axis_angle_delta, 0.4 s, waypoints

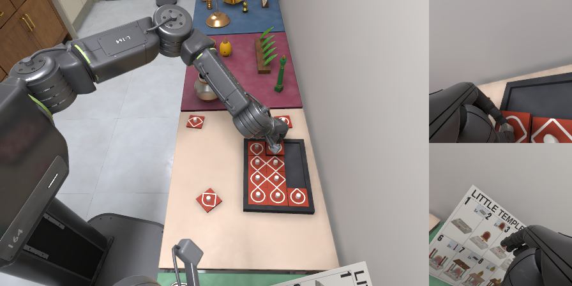R 556 -121 277, 0 0 -100, 100 0 0, 81, tips 13 -10 103, 18 89 104, 3 90 105, -11 90 102, -24 88 86. L 560 374 43, 0 1 -100, -61 -79 -1, 3, tips 13 -28 104, 13 -48 106, 5 -38 53, -8 -36 47, -18 -35 43. Base. Camera 531 -122 703, -19 57 -80, 97 22 -7

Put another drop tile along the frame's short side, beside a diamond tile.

right position: 0.0 0.0 0.0
left position: 0.0 0.1 -0.2; rotation: 0.14 -0.44 0.88 1.5; gripper: 0.0; thumb: 0.1 -1.0 -0.3; index: 0.1 1.0 -0.3; middle: 0.0 0.0 0.0; ring: 0.0 0.1 0.1; little: 0.0 0.0 0.0
base: 0.0 0.0 0.0
